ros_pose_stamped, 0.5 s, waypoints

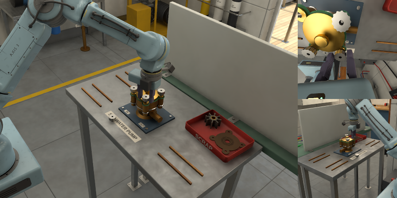R 553 -209 117, 0 0 -100, 32 -95 0, 34. Base. Camera 31 -811 717, 52 60 -60, 78 -63 4
pose: {position: {x: 0.5532, y: -0.2091, z: 0.1170}, orientation: {x: 0.986, y: 0.164, z: -0.002, w: 0.001}}
gripper: {position: 0.0338}
base: {forward: 0.0000, left: 0.0000, turn_left: 0.000}

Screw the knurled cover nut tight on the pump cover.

pose: {position: {x: 0.5642, y: -0.1944, z: 0.1182}, orientation: {x: 0.728, y: 0.686, z: -0.001, w: 0.002}}
